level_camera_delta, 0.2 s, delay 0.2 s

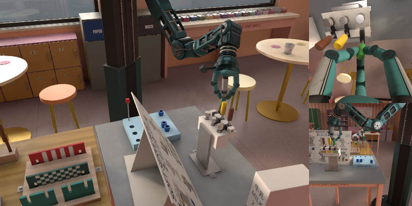R 265 463 819, 4 100 -7, 29 6 95, 12, tips 0 -13 152, 13 8 152, -12 7 152. Base. Camera 750, 0 52 86, 100 0 0

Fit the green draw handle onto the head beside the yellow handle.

R498502500500500500488t500515492i480489487m521487486 B500500500
